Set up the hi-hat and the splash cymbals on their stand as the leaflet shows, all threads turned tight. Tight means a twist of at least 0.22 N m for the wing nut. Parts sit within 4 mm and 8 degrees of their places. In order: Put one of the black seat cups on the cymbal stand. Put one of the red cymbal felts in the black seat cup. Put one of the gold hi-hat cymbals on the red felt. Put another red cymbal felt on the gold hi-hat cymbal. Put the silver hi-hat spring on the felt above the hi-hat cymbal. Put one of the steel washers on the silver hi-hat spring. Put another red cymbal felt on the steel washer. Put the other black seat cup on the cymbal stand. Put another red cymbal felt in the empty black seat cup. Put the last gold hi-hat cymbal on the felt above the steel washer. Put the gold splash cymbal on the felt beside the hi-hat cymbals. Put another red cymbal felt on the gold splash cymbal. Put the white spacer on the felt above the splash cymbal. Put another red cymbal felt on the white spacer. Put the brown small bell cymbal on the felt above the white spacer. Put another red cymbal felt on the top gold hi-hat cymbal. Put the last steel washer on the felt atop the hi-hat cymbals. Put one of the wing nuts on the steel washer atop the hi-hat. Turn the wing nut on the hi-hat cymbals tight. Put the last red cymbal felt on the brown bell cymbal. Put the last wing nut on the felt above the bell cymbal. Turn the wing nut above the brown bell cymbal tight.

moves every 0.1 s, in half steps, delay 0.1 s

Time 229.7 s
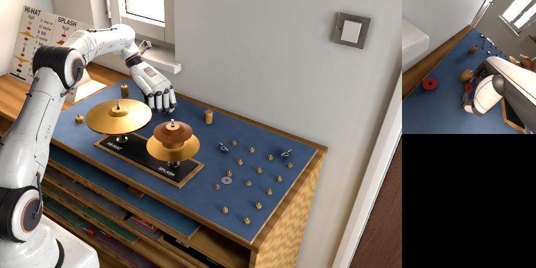C535 R466688547502600498581497442011t525542655i525589657m509561605r486557594l470556585e415605464

Rt500502498i501497498m500500496r500500496l500500496
Rm500500495l501500496
Rt501504499i501496499m500500495r500500496l501501496
Rm500500495r500500496l501501496
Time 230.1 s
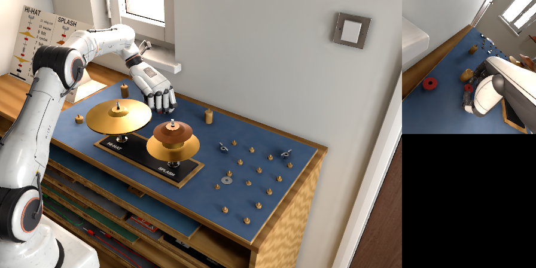C535 R466688547502600498581497442010t524543654i525588656m509561601r486557591l470556581e415605464

Rm500500496r500500496
R501492499i500496499m500500496r500501496l500501497
R499482496m500500496r500501496l500501497
R487462484501494499500
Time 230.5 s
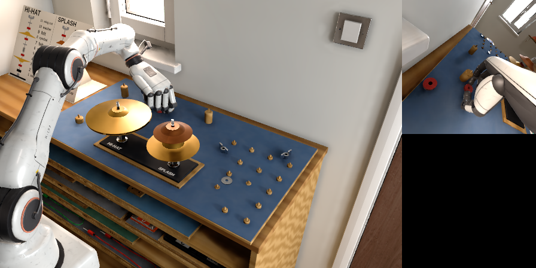C535 R466687547502600498581497442009t525543654i525587656m509562596r486557586l470557577e415605464

R476442470501486499500t500504499m500501497r500501497l500501497
R469428460500476500500
R471428456499470501500m500502498r499502498
R472430454500466500500
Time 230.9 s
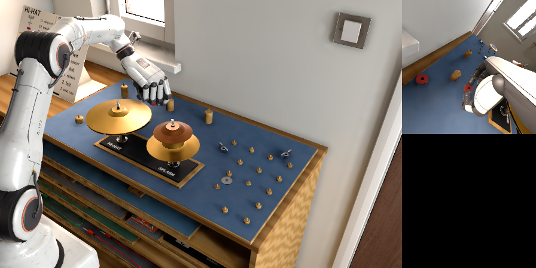C535 R461675541503600499588497453010t524544654i525586656m509563592r486558582l469558574e412593455

R474436453500464500500
R475440452500464500500
R477446453499466501500
R477446450497466500500
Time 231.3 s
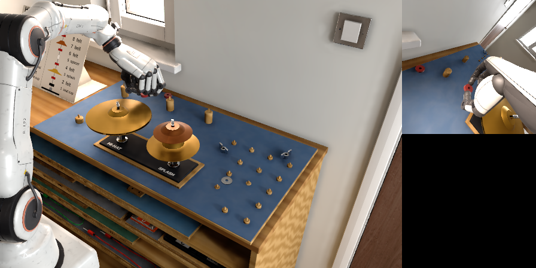C535 R455662531503600500598497479010t524544654i525586656m509564591r486559582l469559574e407577436

R477452447499466499500
R477456442500466500500
R477458436500464500500
R475464432500464500500
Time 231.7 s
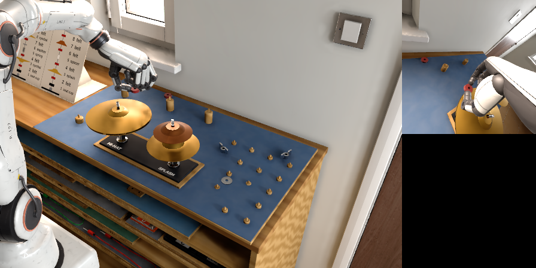C535 R450652520503600500600497506010t524544654i525586656m509564591r486559582l469559574e404567415

R473472426499466501500
R474482422499468501500
R475490423499472501500
R481496440501484501500
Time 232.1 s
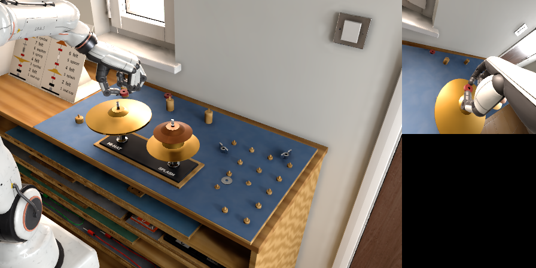C535 R444647504503600501595496532010t524544654i525586656m509564591r486559582l469559574e401564390

R488500462500494500500
R495502480
R497500491
R499500496
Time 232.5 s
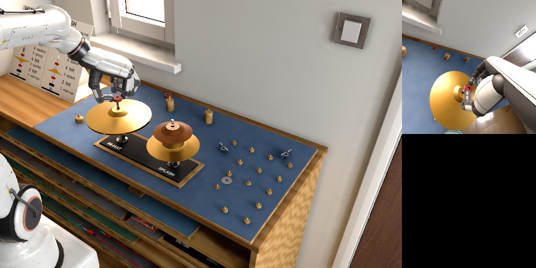C535 R442647497504600502593496537010t524544654i525586656m509564591r486559582l469559574e400565378

hold
hold
hold
hold
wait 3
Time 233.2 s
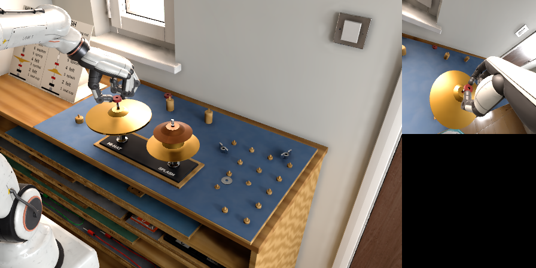C535 R441647496503600501593497536010t524544654i525586656m509564591r486559582l469559574e400565378

hold
hold
R500500500
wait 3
R501500499
R500504500
R500508500
R500508500
R500508500t501504499r500501500
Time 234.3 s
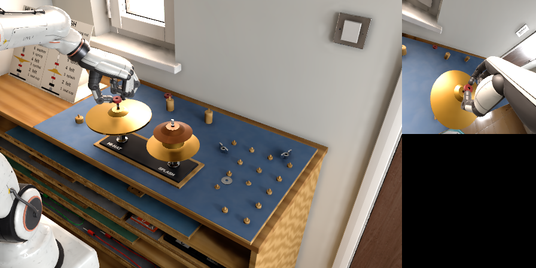C535 R441648497503600501593496536010t524544654i525586656m509564591r486559582l469559574e400565378

R501508499
R501508499
R501508499
R500506500
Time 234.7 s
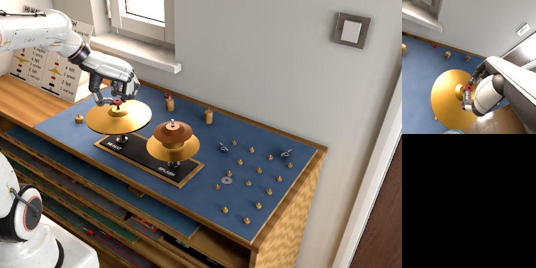C535 R441650497503600501593497536010t525544655i525587656m509564591r486560582l469559574e400565379

hold
hold
R500516497
R499530499
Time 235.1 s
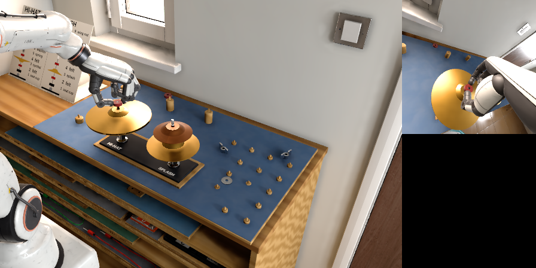C535 R441651497503600501593496536010t525544655i525587656m509564591r486560582l469559574e400565379

R499524499500500503500
hold
R501502499500500500500
hold
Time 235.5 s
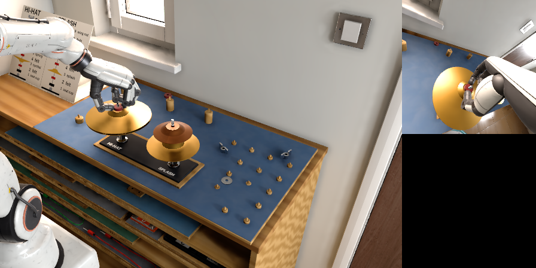C535 R441655497502600501593497537009t525545654i525587656m509564591r486560582l469559574e400564380

hold
R499500499t501502499
Rt500501500i500499500
R500498500t500499500i500501500
R504496496t500498500
R523492480500504500500t500498500i500502500
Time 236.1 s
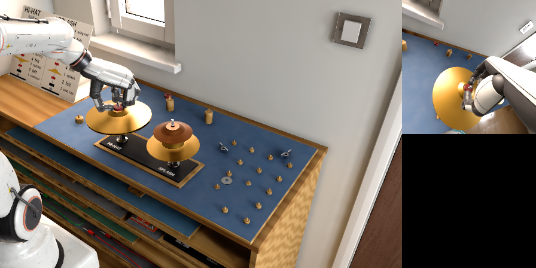C535 R441655497503600501593497537010t525544654i525587656m509564591r486560582l469559574e400564380

R546486464500508500500t500497500i500502500
R574484461500512500500t499496500i499507500m500499502r500499502l500499502
R594484467500518500500t500495500i499508500m500499507r500500504
R604488474500524500500m500498510r500500505l501496505
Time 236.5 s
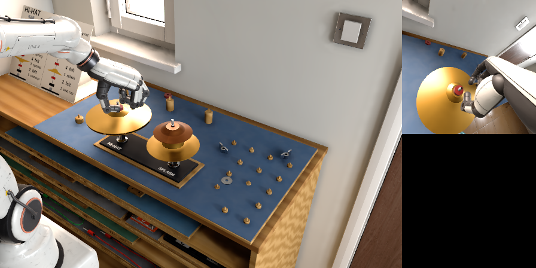C535 R450653491502600501595497532016t524540655i525590656m509564592r486560582l469558574e398565377

R606492480499526499500t500498500m500499510r500500505l502496505
R608494484500526497500m500500507r500500505
R606498486500528497500r500500503l501500503
R608500484499530496500m500500502r500500503
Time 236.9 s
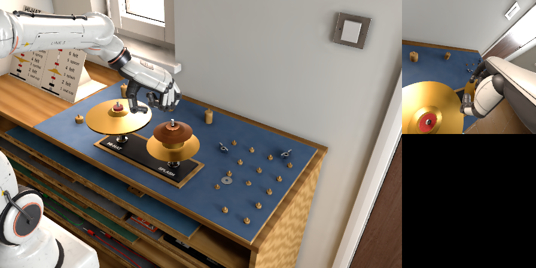C535 R473651487501600501599499514022t524536655i524597656m509562603r486559588l470554580e398564385

R606504483499528496500l500500502
R605510479500528497500r500499502l500500502
R604516474500530497500l500501502
R599522467499530496500r500499502
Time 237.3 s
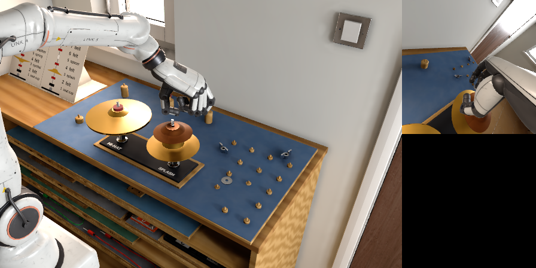C535 R496652483501600500600499493022t524536655i524597656m509562605r486559591l470554583e405564397

R594528459499530496500l500501501
R580538447500528497500r500499501
R567550437500528497500r500499501
R546560430500526497500
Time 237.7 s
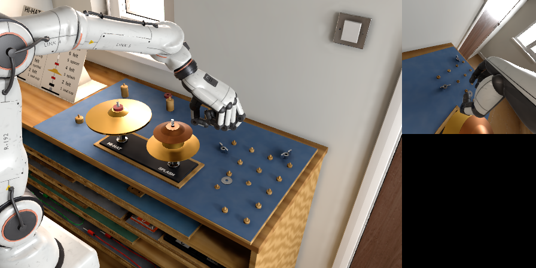C535 R516659474501600499596499471022t524536655i524597656m509562605r486558593l470555584e415566406

R526566427500524497500
R509570429499522496500
R498570441497518497500
R493558462499510499500
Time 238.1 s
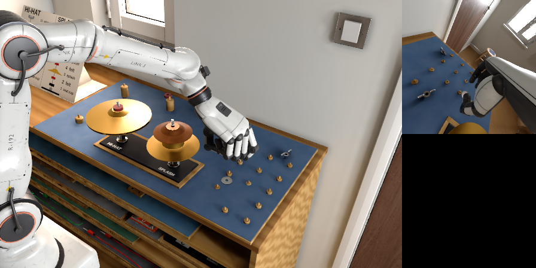C535 R523672459502600500589498454022t524536655i524597656m509562605r486557594l470555584e420567407

R495538483499504499500
R496522493499502499500
R499510496
hold
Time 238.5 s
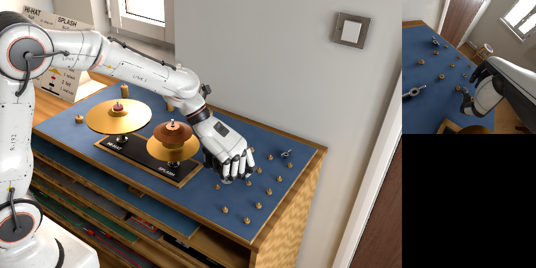C535 R523682454502600499587497450022t524536655i524597656m509562605r486557594l470555584e422568408

R499500499
hold
hold
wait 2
R499514499
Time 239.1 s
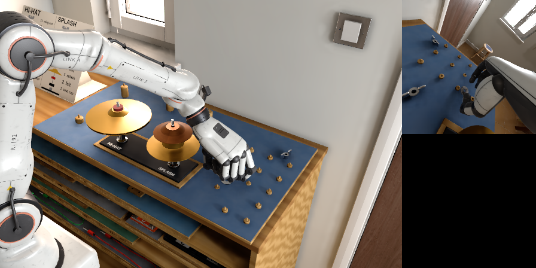C535 R523683454502600499586497450022t524536655i524597656m509562605r486557594l470555584e422568408

R500528497
R500526497
R501512499
R500506500
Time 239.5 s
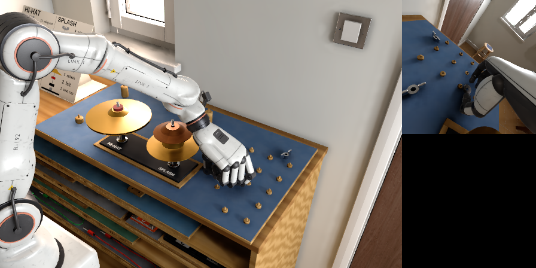C535 R523687453502600498586497450022t524536655i524597656m509562605r486557594l470555584e423569409

R499506499
hold
R499502499
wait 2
Rt500505500i500495500
hold
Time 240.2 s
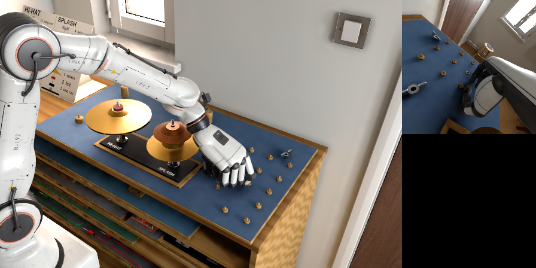C535 R523688453502600499586497450022t524536654i524597656m509562605r486557594l470555584e424569410

hold
R499500499i500495500
Rt500502500
Ri500495500
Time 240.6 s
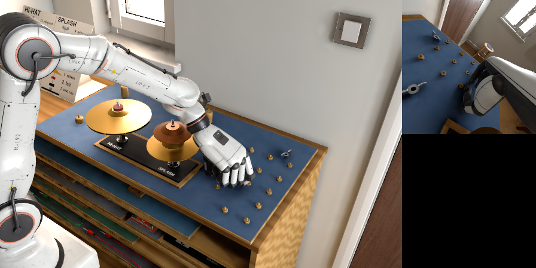C535 R523688453502600499586497450015t524540654i524593656m509562605r486557594l470555584e424569410

Rt500502500i500495500
Rt500503500
R499502499t500503500i500495500
Rt500504500i500495500
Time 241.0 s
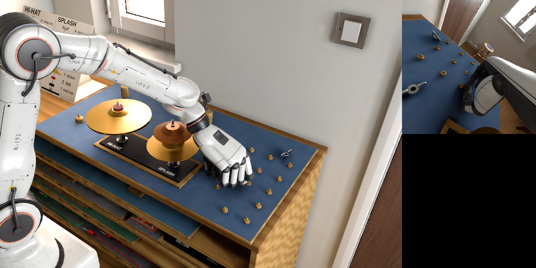C535 R523688453503600499586497450011t524543655i525588656m509561605r486557594l470555584e424569410

R499500499t500500499i500498499
Rt501503498i501497498m500500497r500500496l501501497
Rm500500495l501501496
Rt501505499i501496499r500500496
Rt500504499m500500495r500500496l501501496
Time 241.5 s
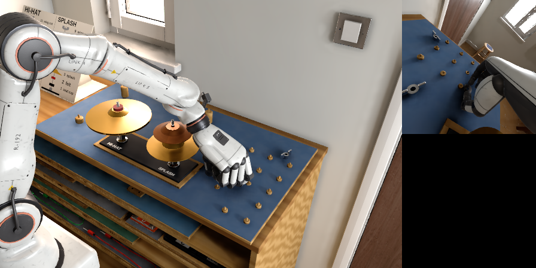C535 R523688453502600499586497450010t525543654i525587656m509562602r486557591l470556582e424569410

Rm500500496r500500496
Rm500500496r500500496l500501497
R499496499m500500496r500501496l500501497
R500490500m500500496r500501496l500501497
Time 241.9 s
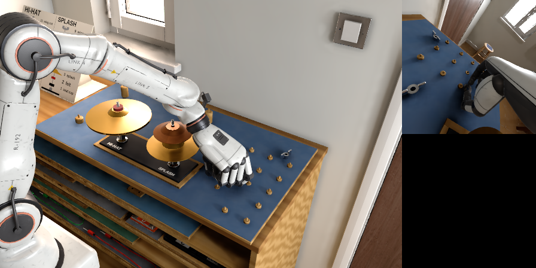C535 R523688453502600499586497450010t525543655i525587657m509562597r486557586l470557578e424569410

R499470501500498500500m500501497
R499440501500494500500t500502499i500497499m500501499r499502499
R496416507500490500500m500501501r499501501l500500501
R490402515500484500500m500500503r499501502l500499502
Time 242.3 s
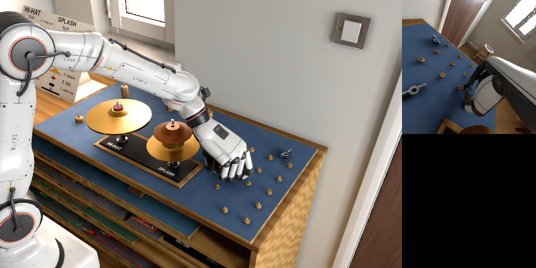C535 R523681454503600499588497452010t525543655i525587657m509562593r486558583l470558575e421568407

R480400525500478500500t500503499r500500502
R470404538500476500500
R454420548501476501500i501497498
R440436556501474501500t500504499i501496498m500500499r500500499
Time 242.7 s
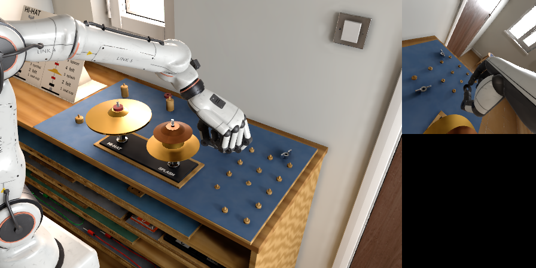C535 R519660459503600499594497465010t524543655i525587657m509562596r486559585l469557577e412565400

R426452559500472500500t500505499i501495498m500500498l501501499
R416466557501472501500m500501497r500501498l501501498
R410478554500472503500t500505498r500501497
R406484550500472503500m500501498
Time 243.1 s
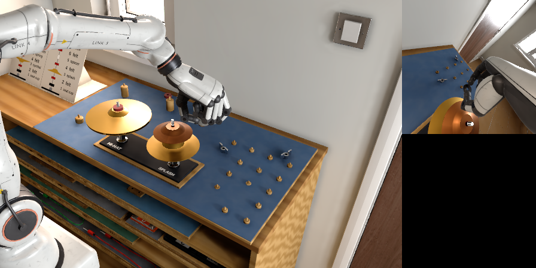C535 R503649472504600500599496485010t524543655i525587657m509563594r486559584l470558576e404564393

R403490547501472501500
R402492543503472503500
R399494543501470504500
R399496540501472504500
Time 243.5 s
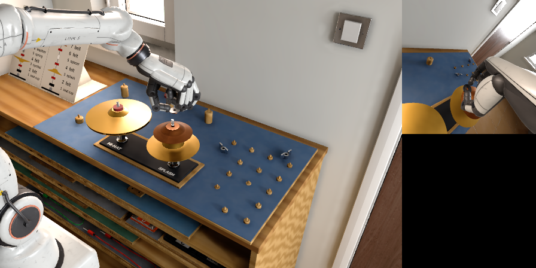C535 R482646482504600500600496506011t524543655i525587657m509564592r486560582l470558575e399564386

R396500537501474504500
R398502533500476503500
R401504533500478503500
R406506530501480504500
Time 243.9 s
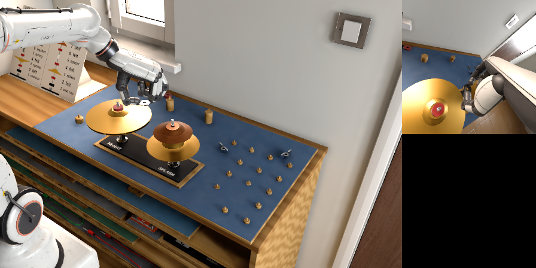C535 R460645491504600500597496526011t524543655i525587657m509564592r486560582l470558575e398565379

R423506525501484504500
R447504518
R469506511
R484504504
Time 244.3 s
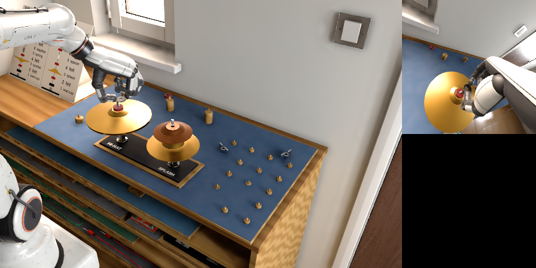C535 R443646496504600501593496536011t524543655i525587657m509564592r486560582l470558575e399565378

R496502501
R500500500t500504498i500496498
Rt500503499i500497499m500499501r500500501l500500501
Rm500499503r500500502l500500502
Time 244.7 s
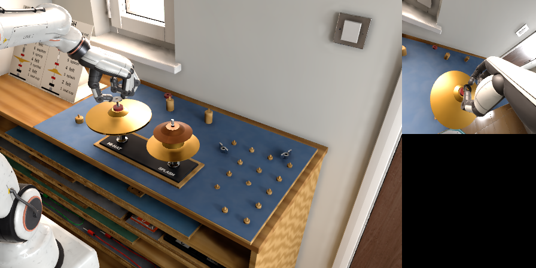C535 R441647497502600501593497536011t524543655i525587657m509564592r486560582l470558575e400565378

Rl500499502
Rm500500503r500499502l501499502
hold
hold
R501500499
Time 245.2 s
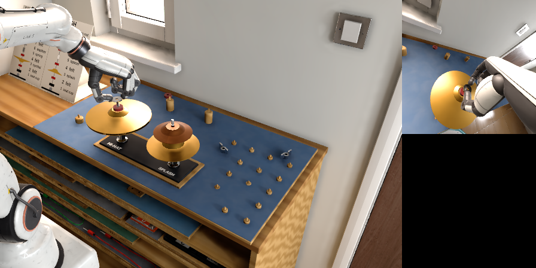C535 R441647497502600501593498536010t524543655i525587657m509563596r486559585l470557577e400565378

R503504497
R503506497
R500508497
R500510497
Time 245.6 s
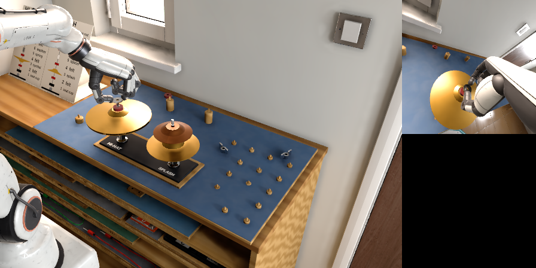C535 R441648497502600501593498536011t524543655i525587657m509563596r486559585l470557577e400565378

R501512499
R501510499
R500510500
R500510500
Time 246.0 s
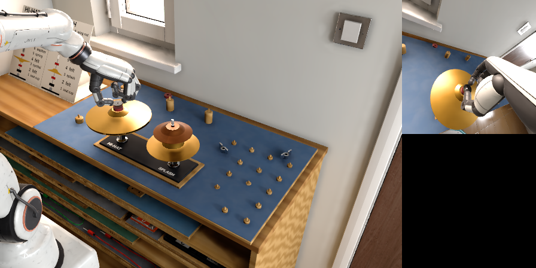C535 R441650497502600501593498536011t524543655i525587657m509563596r486559585l470557577e400565379

R501510499
R500506497
hold
hold
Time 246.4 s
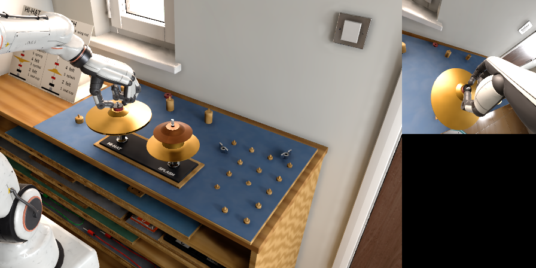C535 R441652497502600501593498536011t524543655i525587657m509563596r486559585l470557577e400565379

R501500499
hold
Rt500502499i500498499
R501496499t500499500i500499500
Ri500501500
R500496500t500498500i500502500
R510484502t500497500i499506500m500500502r500500501l500500501
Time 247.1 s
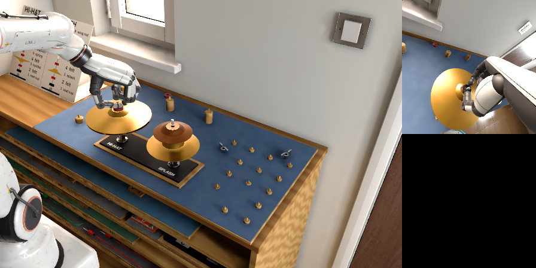C535 R442652497502600501593498536011t524542655i525587657m509563596r486559585l470557577e400565379

R527464507t500494500i499509500m500500503r500500503l500499502
R555460513t500496499i499507499m500499507r499501504
R586476517m500499507r499501504l500500502
R603496514r500500503l500500502
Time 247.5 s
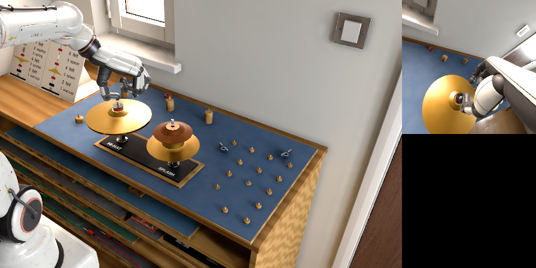C535 R450646499502600501593498536020t524537655i524596657m509562601r486559588l469556579e399564381

R612512508501500499500m500500503r500500503l501500502
R609524503r500499502l501500502
R608532498r500499502l501500502
R603540494l500500503
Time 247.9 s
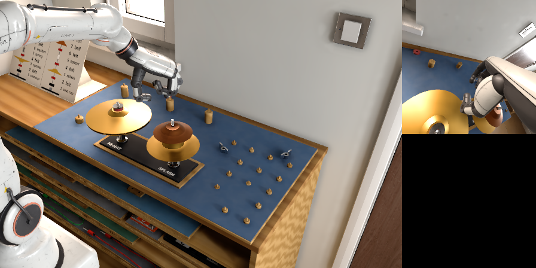C535 R474649501501600500593499537021t524537654i524596656m509562605r486559592l470556582e401564391

R602544490r500499502
R601548486
R598552483
R594556479501500496500
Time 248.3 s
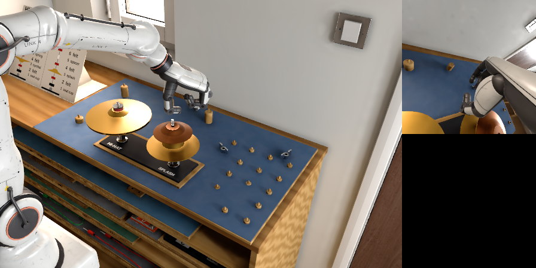C535 R496659499501600500593499537021t524537654i524596656m509562605r486558594l469556584e408565400

R589560474
R585562470
R573562468
R556554468
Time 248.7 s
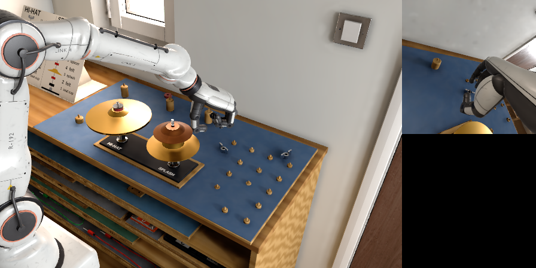C535 R515673494501600501593499537021t524537654i524596656m509562605r486557594l469556584e418567408

R534538475
R517522483
R504510490
R501504496
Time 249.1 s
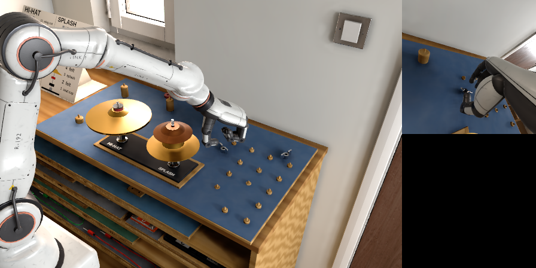C535 R522681489502600501593498537021t524537654i524596656m509562605r486557594l469556584e424569410

hold
hold
hold
hold
hold
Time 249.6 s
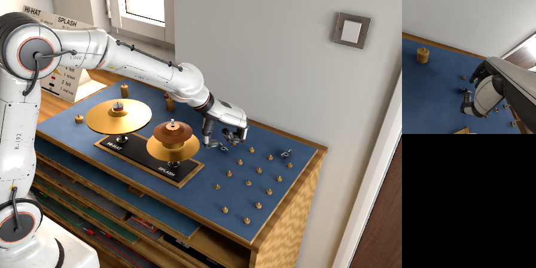C535 R523681489503600501593497537021t524537654i524596656m509562605r486557594l469556584e424569410

hold
hold
R497498497
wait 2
R499498499
hold
Rt500503500i500497500
R499506499t500505500i500495500
R499514499
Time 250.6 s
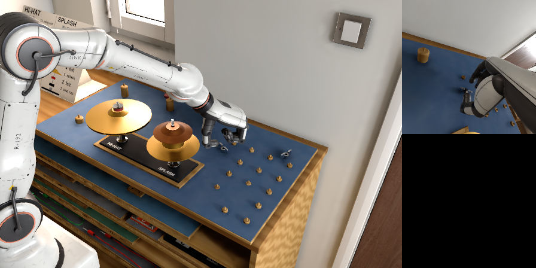C535 R522681489503600501593497537020t524538654i524596656m509562605r486557594l469556584e424569410

R499522499t500501500i500499499
R500526497t501504499i501495498m500500497r500500497l501500498
R499524499t500501500i500499500m500500501r500499500l501499500
R500518500i500496499m500500499r500500499l501500500
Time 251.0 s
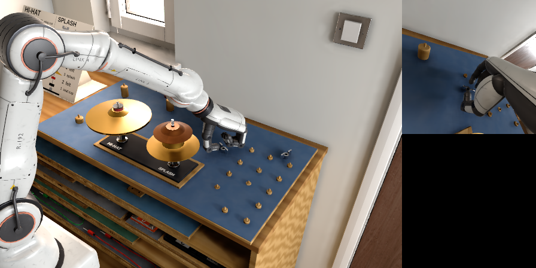C535 R522686489502600501593497537014t524542654i524592656m509562605r486558593l469556584e425570412

R500510500t500499501i500501501m500500502r500500502l500500501
Rr500500501l500500501
hold
hold
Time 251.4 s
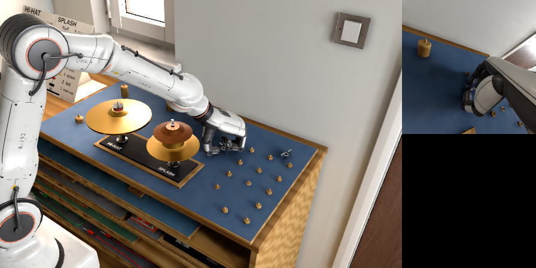C535 R522688489503600501593497537012t525543654i525590656m509561605r486557594l470555585e426571413

Rt500502501i500498501
Rt500504501i500496501
hold
Rt500504500i501495500
Rt500503500i501495500
Ri501495500
